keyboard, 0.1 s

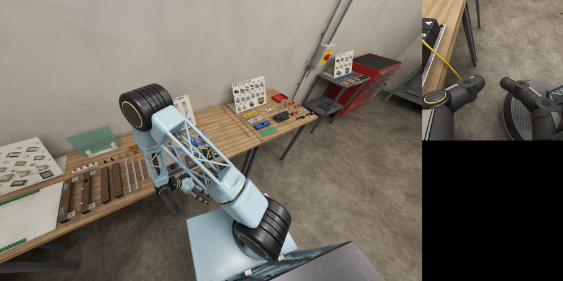R -57 883 417, 71 61 35, 44 -1 -90, 24, tips 0 -24 176, 30 125 157, 0 23 178, -30 125 157. Base. Head -17 49. Camera 1835, 0 75 66, 100 0 0

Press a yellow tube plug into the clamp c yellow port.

> a1 f28 w3 q4 j1 x1
